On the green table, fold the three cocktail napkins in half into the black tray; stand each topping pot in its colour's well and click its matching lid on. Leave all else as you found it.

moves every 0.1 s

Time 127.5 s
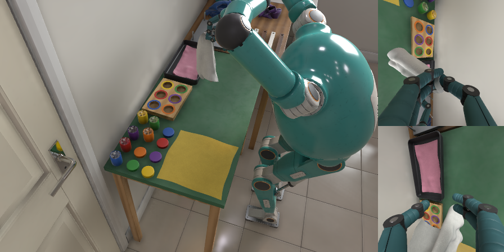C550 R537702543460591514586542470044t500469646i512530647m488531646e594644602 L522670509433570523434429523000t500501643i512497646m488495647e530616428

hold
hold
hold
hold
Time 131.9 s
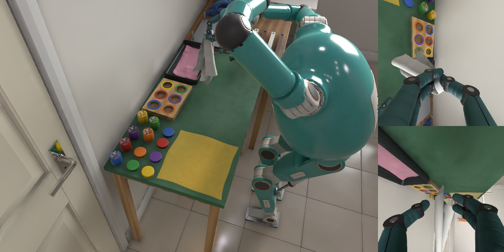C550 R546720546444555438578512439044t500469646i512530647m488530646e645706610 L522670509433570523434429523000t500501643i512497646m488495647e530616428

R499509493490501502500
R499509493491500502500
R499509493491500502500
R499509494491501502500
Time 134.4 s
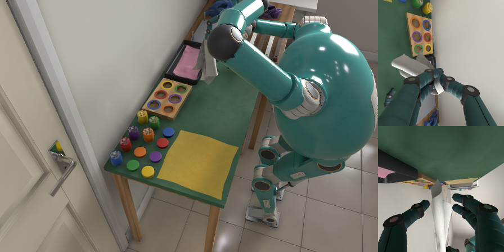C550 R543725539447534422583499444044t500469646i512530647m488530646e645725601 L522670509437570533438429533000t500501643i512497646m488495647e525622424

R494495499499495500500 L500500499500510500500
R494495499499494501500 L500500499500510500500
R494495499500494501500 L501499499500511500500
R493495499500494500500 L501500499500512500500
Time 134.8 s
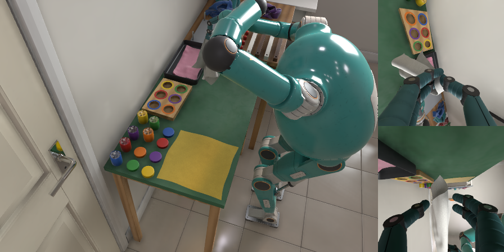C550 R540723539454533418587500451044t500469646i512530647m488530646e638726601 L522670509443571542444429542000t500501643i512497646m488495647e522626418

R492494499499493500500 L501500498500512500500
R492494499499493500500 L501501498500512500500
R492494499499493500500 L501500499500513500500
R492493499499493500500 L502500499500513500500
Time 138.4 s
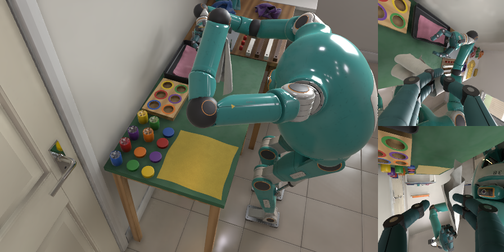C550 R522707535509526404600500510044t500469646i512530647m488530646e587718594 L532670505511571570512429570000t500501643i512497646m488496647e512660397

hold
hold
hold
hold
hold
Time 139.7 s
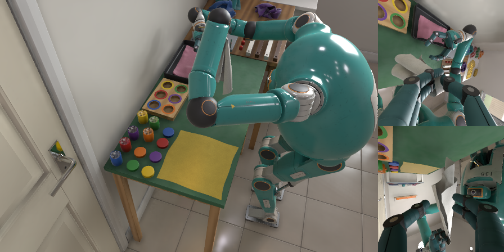C550 R526707528529526408595500530044t500469646i512530647m488530646e580717589 L532670505511571570512429570000t500501643i512497646m488496647e512660397

R504500491500494500500
R503500494500495500500
R502500496
hold
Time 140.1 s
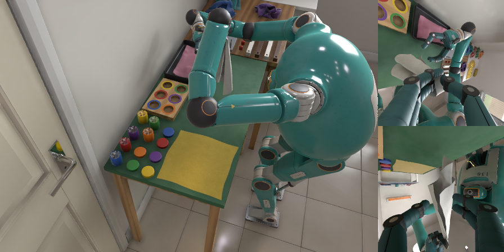C550 R528707525534526410593500536044t500469646i512530647m488530646e578717587 L532670505511571570512429570000t500501643i512497646m488496647e512660397

hold
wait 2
R501501498
R502502496
R503502494
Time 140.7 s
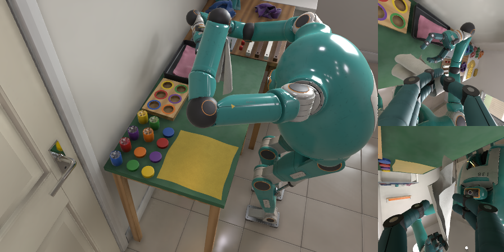C550 R528708524534526410594500535044t500469646i512530647m488530646e578718587 L532670505511571570512429570000t500501643i512497646m488496647e512660397

R503502493
R503502492
R503502491
R503502491
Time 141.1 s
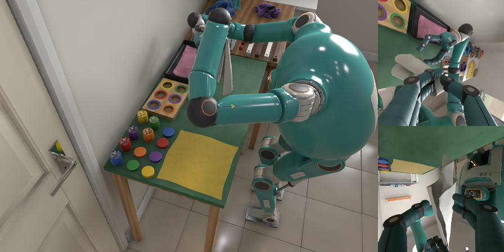C550 R529708520534526410594500535044t500469646i512530647m488530646e578720586 L532670505511571570512429570000t500501643i512497646m488496647e512660397

R503502492
R503502493
R502502495e501500501
R501501497
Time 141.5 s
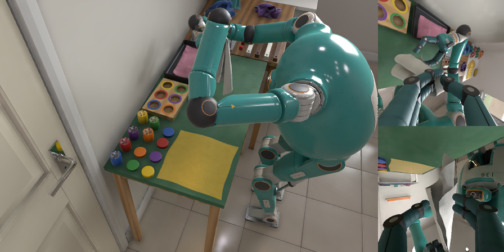C550 R530709518534526410594500535044t500469646i512530647m488530646e579721586 L532670505511571570512429570000t500501643i512497646m488496647e512660397

hold
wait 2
Rt500506500i500495500m500495500
hold
Rt500506500i500495500
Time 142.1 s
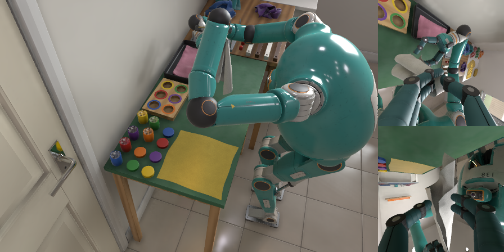C550 R531709517534526410594500535035t500474646i512526647m488526646e579720586 L532670505511571570512429570000t500501643i512497646m488496647e512660397

Rt500506500i500495500m500496500
Rt500506500i500495500m500496500
Rt500506500i500495500m500496500
Rt500506500i500495500m500496500
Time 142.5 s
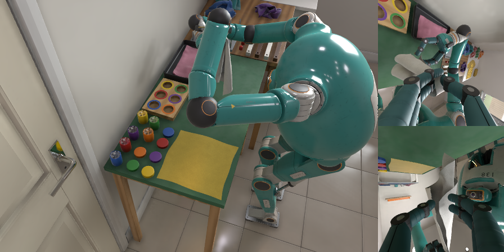C550 R531709517534526410594500535023t500481646i512521647m488522646e579720586 L532670505511571570512429570000t500501643i512497646m488496647e512660397

Rt500506500i500495500m500496500
Rt500506500i500495500m500496500
Rt500506500i500495500m500496500
Rt500506500i500495500m500496500
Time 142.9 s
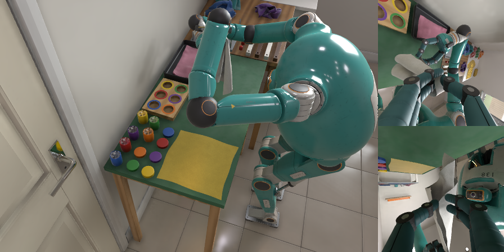C550 R531709517534526410594500535010t500489646i512515647m488517646e579720586 L532670505511571570512429570000t500501643i512497646m488496647e512660397

Rt500506500i500495500m500496501
Rt500505500i500495500m500496501
Rt500505500i500495500m500495500
Rt500506500i500495500m500494500
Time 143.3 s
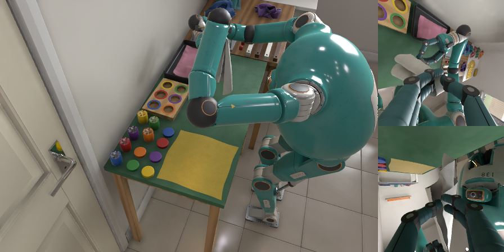C550 R531709517534526410594500535000t500495646i512509647m488512647e579720586 L532670505511571570512429570000t500501643i512497646m488496647e512660397

Ri500494500m500494500
Ri500494500m500494500
Ri500493499m500493499
Ri500492499m500492499
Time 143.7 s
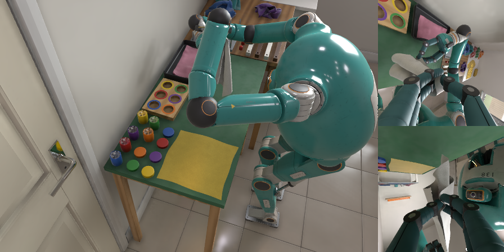C550 R531709517534526410594500535000t500495647i512507648m488508648e579720586 L532670505511571570512429570000t500501643i512497646m488496647e512660397

Rm500492498
Rt500515492i500487494m500488495
Rt500527483i500478488m500479489
Rt500535474i500471482m500473483
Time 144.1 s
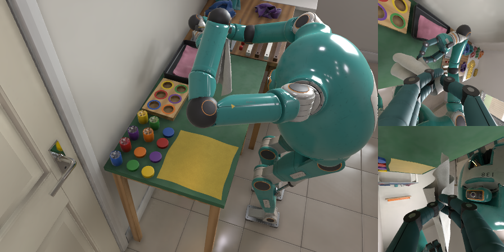C550 R531709517534526410594500535000t500498646i512503648m488503647e579720586 L532670505511571570512429570000t500501643i512497646m488496647e512660397

Rt500533476
Rt500531477i500474483
Rm500476485
hold
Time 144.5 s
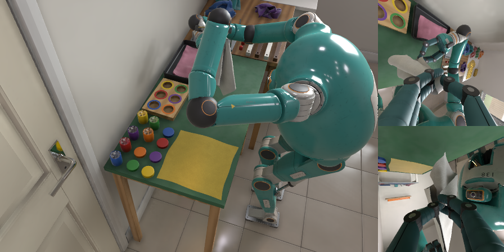C550 R531709517534526410594500535000t500499645i512502647m488503646e579720586 L532670505511571570512429570000t500501643i512497646m488496647e512660397

hold
hold
hold
hold
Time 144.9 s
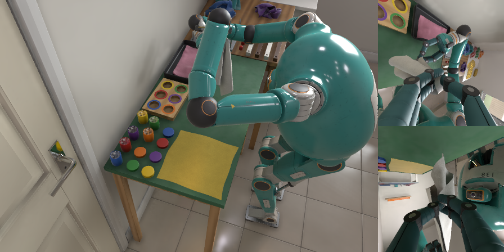C550 R531709517534526410594500535000t500499645i512502647m488503646e579720586 L532670505511571570512429570000t500501643i512497646m488496647e512660397

hold
hold
hold
hold
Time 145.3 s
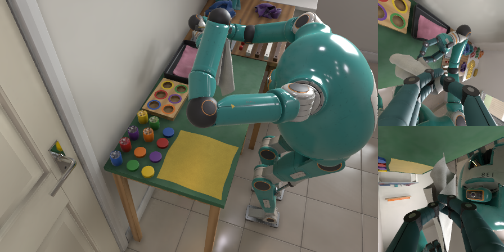C550 R531709517534526410594500535000t500499645i512502647m488503646e579720586 L532670505511571570512429570000t500501643i512497646m488496647e512660397

hold
hold
hold
hold
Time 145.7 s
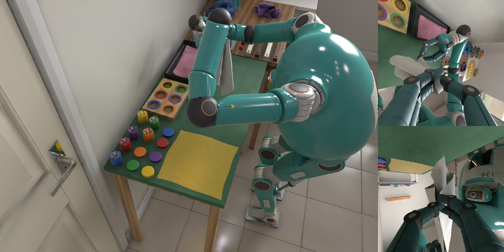C550 R531709517534526410594500535000t500499645i512502647m488503646e579720586 L532670505511571570512429570000t500501643i512497646m488496647e512660397

hold
hold
hold
hold
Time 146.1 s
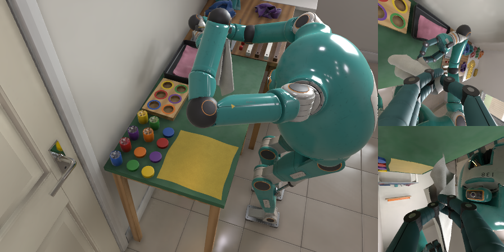C550 R531709517534526410594500535000t500499645i512502647m488503646e579720586 L532670505511571570512429570000t500501643i512497646m488496647e512660397

hold
hold
hold
hold
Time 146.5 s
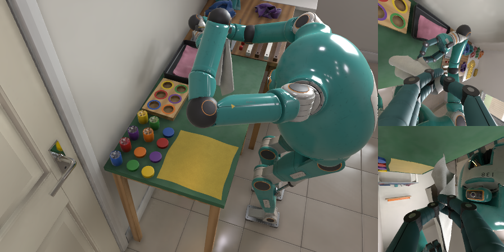C550 R531709517534526410594500535000t500499645i512502647m488503646e579720586 L532670505511571570512429570000t500501643i512497646m488496647e512660397

hold
hold
hold
hold
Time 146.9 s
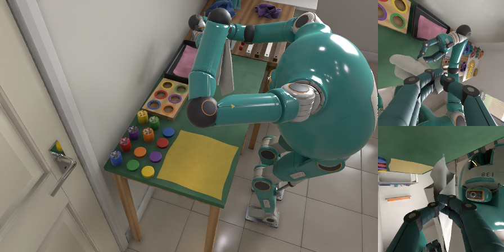C550 R531709517534526410594500535000t500499645i512502647m488503646e579720586 L532670505511571570512429570000t500501643i512497646m488496647e512660397

hold
R500500501
R501499503502501501500 L500500500500498499500
R501498505504503502500 L499500500499496499500
R501496507505504502500 L499501500499495500500
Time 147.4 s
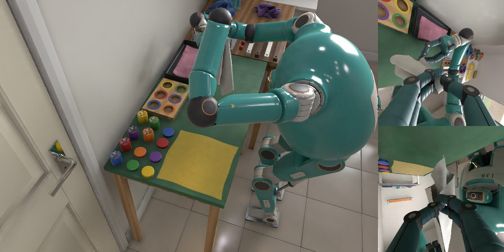C550 R531709519531530410594500533000t500499645i512502647m488503646e580720587 L531670505509571570508430571000t500501643i512497646m488496647e512659397

R501496508506504502500i500475484 L500501501499494500500
R501495508506504503500 L499500501500493499500
R502494509507505503500 L498501501500493499500
R502495510507506503500 L498501501499493500500
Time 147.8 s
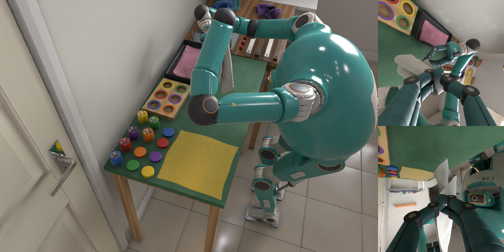C550 R531707523523540411597501526000t500499645i512502647m488503646e583716592 L531670506502571570500430571000t500501643i512497646m488496647e512658397

R502494510508506503500 L499501501498492500500
R502494511508506503500 L499501502499491499500
R501493511509506504500 L499502502499490499500t500473481
R502493511509507504500 L499502502499490500500
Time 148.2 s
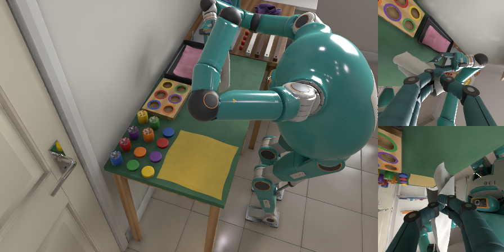C550 R532704528512552416598504517000t500499645i512501646m488503646e586711597 L530671506493573568490432572000t500501643i512496646m488496647e512655399

R502492512509507504500 L499501502499490500500
R502492513510507504500 L498501503499490499500
R502492512510507504500e510481513 L497502503498490499500
R502492512510507505500 L498502503498489499500
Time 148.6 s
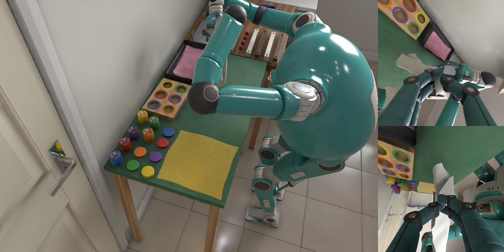C550 R532701533500564423599508507000t500499645i512501646m488503646e590704603 L529672507483574565478433571000t500500643i512497646m488496647e512652402

R503492513511508505500 L498502503499489499500
R503492514511508504500 L498502503499489500500
R502491513511508504500 L498503504498488500500
R502491513511508505500t500530478 L498503504498488499500
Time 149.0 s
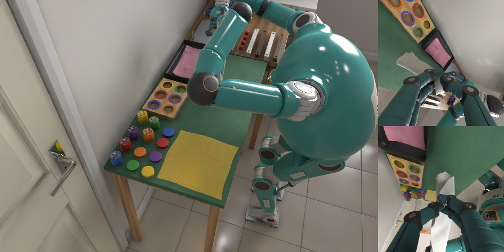C550 R533698539486576436599515496000t500499645i512501646m488503646e595697607 L528673509473576559465435567000t500500643i512496646m488496647e512648408

R502491513511508505500 L498503504499488499500
R503491512511508504500 L497502504499489499500e502490513
R503491512511508504500 L497502504499489499500
R502491513511508505500 L498502505499488499500
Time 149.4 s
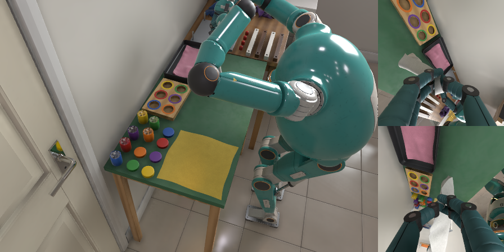C550 R534694545474584452596523488000t500499645i512501646m488503646e598689610 L526674510465577553453437561000t500500643i512496646m488496647e513645414

R502491513511508505500 L498503506499488500500
R502491512511508505500 L497504506498489500500
R502491512510508504500 L497503506498489499500
R502491512510507504500 L498503506499489499500
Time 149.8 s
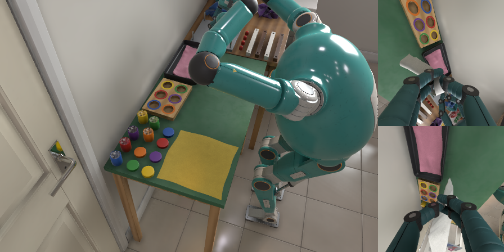C550 R535690551463588469593532481000t500500645i512501646m488503646e601682612 L525675513457579544442438553000t500500643i512496646m488496647e513642422

R502492511510507504500 L498503506499489500500
R503492511510508504500 L498503506499489500500
R502492511510507504500 L498503507499490499500
R502492510510507504500 L498503507499491499500
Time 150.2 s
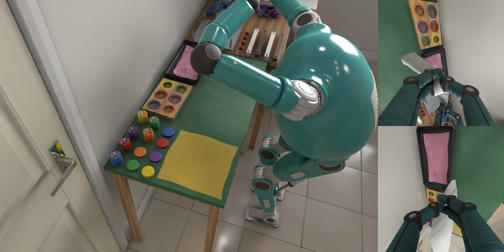C550 R536686556455588487588541476000t500500645i512501646m488503646e602676612 L524677516452580536434440545000t500500643i512496646m488496647e514640430

R501493510509507504500 L498503506499491499500
R501492509508506504500 L498503506499491500500
R502493508508506503500e504484500 L498503506499491500500
R502494508508506503500e507480500 L498503506499492500500
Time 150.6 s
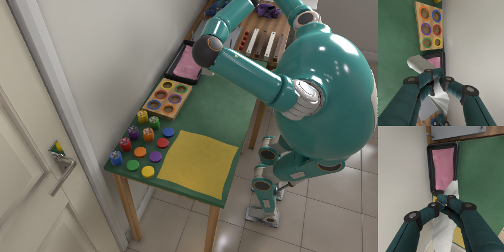C550 R536683561450586503583549474000t500500645i512501646m488503646e603671612 L523678518448581528428441536000t500500643i512496646m488496647e516638437

R501494508507505503500e504485499 L498503506499493499500
R501495507507504503500 L499503505499493499500
R501494507506505503500 L498502505499493500500
R501494506505504502500 L499502505499494500500
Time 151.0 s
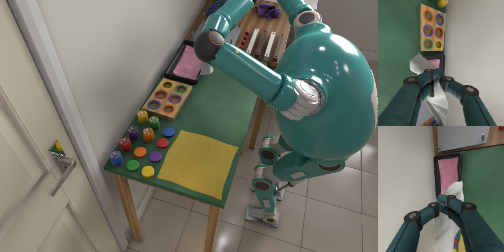C550 R537680564446583515579555473000t500500645i512501646m488503646e604666612 L522679520446581521424442529000t500500643i512496646m488496647e517638442

R501496505505503502500e502492499 L499502503500495500500
R500498502503502501500e502493500 L499501502
R500499500
L500500500
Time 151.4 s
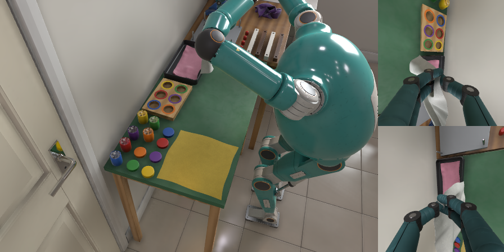C550 R537679565446582519578557473000t500500645i512501646m488503646e604664612 L522680521445581519423442527000t500500643i512496646m488496647e518637444

hold
hold
hold
hold
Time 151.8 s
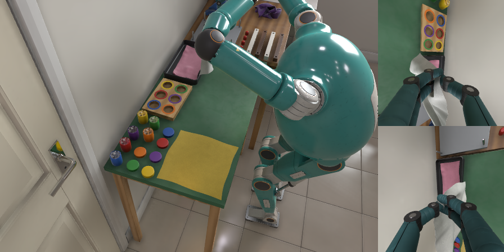C550 R537680565446582518578557473000t500500645i512501646m488503646e604664612 L522680521445581519423442527000t500500643i512496646m488496647e518638444

hold
hold
hold
hold
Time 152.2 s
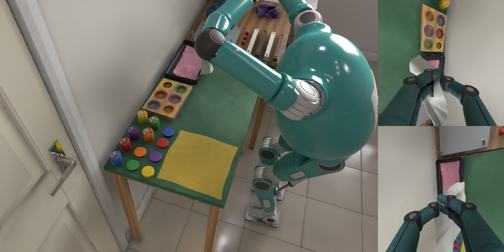C550 R537680565446582518578557473000t500500645i512501646m488503646e604664612 L522680521445581519423442527000t500500643i512496646m488496647e518638444

hold
hold
hold
hold
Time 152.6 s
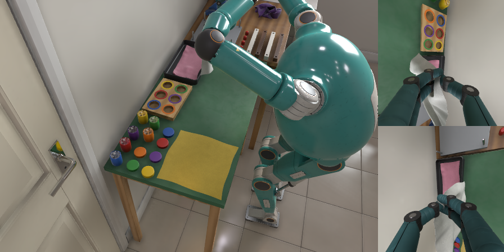C550 R537680565446582518578557473000t500500645i512501646m488503646e604664612 L522680521445581519423442527000t500500643i512496646m488496647e518638444

hold
R498500504 L497499503
R495499508 L494499506
R493499510 L493499509
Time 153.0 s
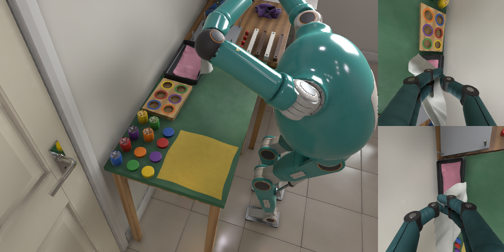C550 R535679567446582518578557473000t500500645i512501646m488503646e605664612 L520679523445581519423442527000t500500643i512496646m488496647e518638445

R492499511 L492499510
R491499512 L490499510
R490499513 L488499511
R489499514 L488499512
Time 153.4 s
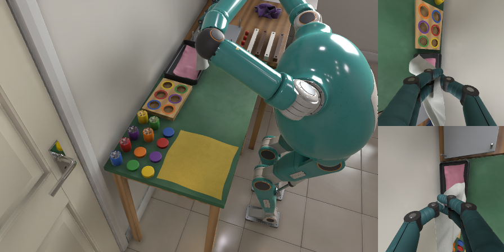C550 R531679573446582518578557473000t500500645i512501646m488503646e606665612 L516679528445582519423442527000t500500643i512496646m488496647e518639447

R488499515 L488499513500500500500
R487499515 L486499513
R487499515 L485500513
R486500515 L485500513
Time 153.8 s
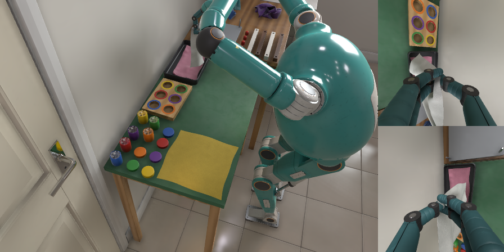C550 R525678580446582518578557473000t500500645i512501646m488503646e607666612 L509679533446582519423442527000t500500643i512496646m488496647e519640451

R485500515 L485500513
R485500515 L485500513
R484500514 L484501513
R484501514 L484501512
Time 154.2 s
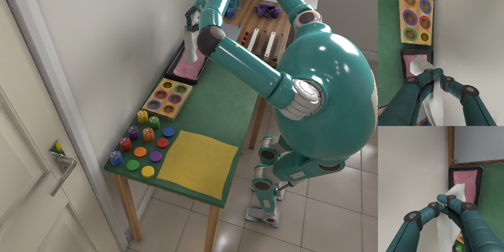C550 R519679586446582518578557473000t500500645i512501646m488503646e604667612 L503679539446582519423442527000t500500643i512496646m488496647e520642455

R485501514 L484502512e504500508
R485502513 L484502511e504500508
R485502512 L486501511
R486501511 L487501510500500500500
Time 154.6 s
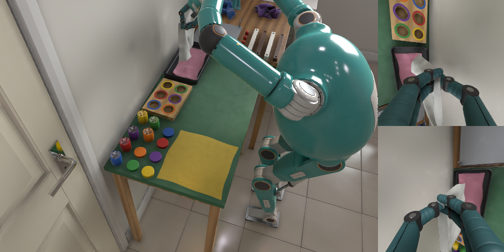C550 R512679592446582518578557473000t500500645i512501646m488503646e601669611 L496679544446582519423442527000t500500643i512496646m488496647e521643459

R487501510 L487502509
R488502510 L488502508
R489502508 L488502507
R490502507 L490502506
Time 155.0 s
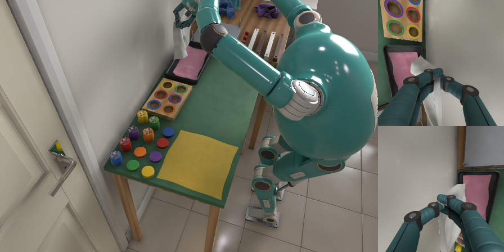C550 R507680596446582518578557473000t500500645i512501646m488503646e598670610 L491680548446582519423443527000t500500643i512496646m488496647e522645463

R492501506 L492502504
R496501503 L496501502
hold
L500500500
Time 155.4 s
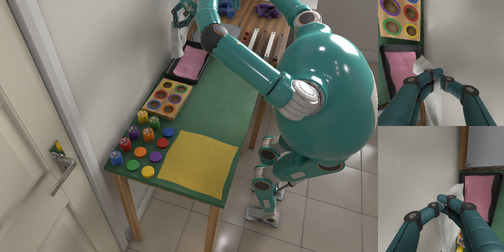C550 R505680597446582518578557473000t500500644i512501646m488503646e597670610 L489680549446582519423442527000t500500643i512496646m488496647e523646464

R500500501
hold
R500500500
hold
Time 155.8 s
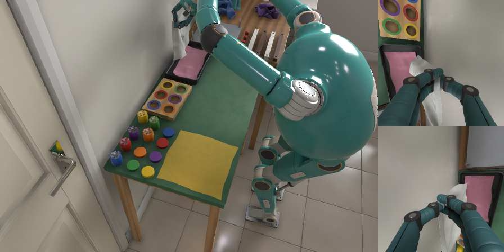C550 R505680597446582518578557473000t500500644i512501646m488503646e597670610 L489680549446582519423442527000t500500643i512496646m488496647e523646464

hold
hold
hold
hold
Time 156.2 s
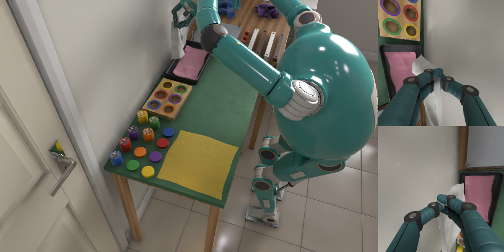C550 R505680597446582518578557473000t500500644i512501646m488503646e597670610 L489680549446582519423442527000t500500643i512496646m488496647e523646464

hold
hold
hold
hold
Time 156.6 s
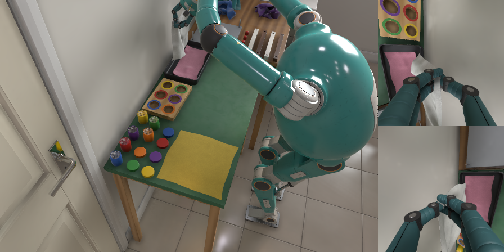C550 R505680597446582518578557473000t500500644i512501646m488503646e597670610 L489680549446582519423442527000t500500643i512496646m488496647e523646464

hold
hold
hold
hold
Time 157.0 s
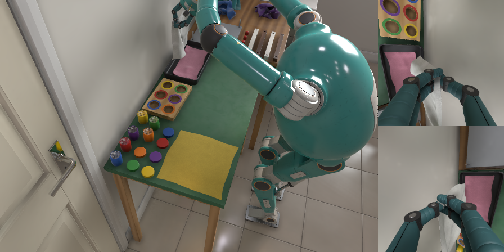C550 R505680597446582518578557473000t500500644i512501646m488503646e597670610 L489680549446582519423442527000t500500643i512496646m488496647e523646464

hold
hold
hold
hold
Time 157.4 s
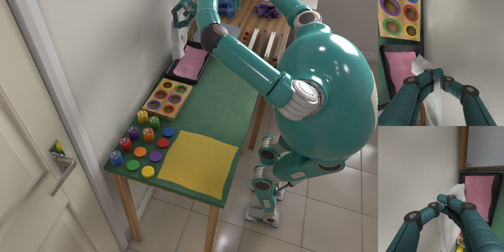C550 R505680597446582518578557473000t500500644i512501646m488503646e597670610 L489680549446582519423442527000t500500643i512496646m488496647e523646464

hold
hold
hold
hold
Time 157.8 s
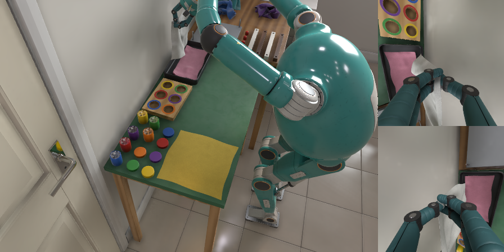C550 R505680597446582518578557473000t500500644i512501646m488503646e597670610 L489680549446582519423442527000t500500643i512496646m488496647e523646464

hold
hold
hold
hold
